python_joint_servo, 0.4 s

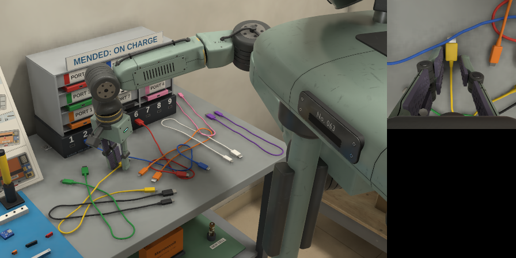R joints 7 107 -97 102 99 -88 143, 617 319 22, 12 -13 -98, -75 -66 0, 24. Torso joints 618. Base. Camera -392 491 737, 80 -29 -52, -33 -94 2
arm.servo_j([0.118, 1.869, -1.694, 1.782, 1.732, -1.530, 2.487])
arm.gripper.move(0.024)
torso.move(0.618)
base.move(0.000, 0.000, 0.000)

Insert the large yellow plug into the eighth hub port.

arm.servo_j([0.116, 1.868, -1.698, 1.777, 1.734, -1.536, 2.483])
arm.gripper.move(0.000)
